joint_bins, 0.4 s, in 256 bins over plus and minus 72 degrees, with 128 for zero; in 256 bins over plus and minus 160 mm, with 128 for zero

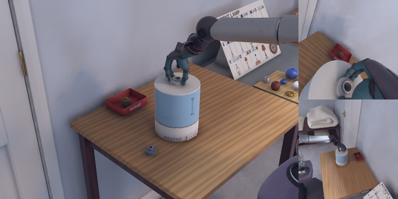R joints -23 6 -17 96 -3 42 8, 550 62 212, -1 0 -100, 100 0 -1, 38, tips 15 20 124, 24 73 125, 6 73 125, -10 42 56, -22 41 51. Torso joints 488. Base. Camera -273 967 867, 63 -59 -52, -69 -72 -2

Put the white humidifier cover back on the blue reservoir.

128 128 128 128 128 128 128 128 126 103 134 129 142 130 128 141 131 128 128 128 128 128 128 128 128 128 128
